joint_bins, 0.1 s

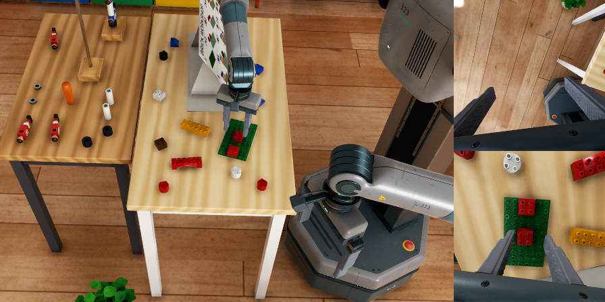R joints 64 46 -90 114 -115 80 27, 505 -227 62, 0 0 -100, 68 -73 0, 54. L joints 106 52 -95 90 100 -98 39, 634 370 404, 0 0 -100, 0 -100 0, 128. Torso joints 760. Base. Camera 1077 724 1365, -31 -53 -79, -89 44 5

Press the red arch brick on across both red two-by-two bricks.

130 123 130 115 131 128 143 109 128 128 128 128 128 128 128 255 128 128 128 128
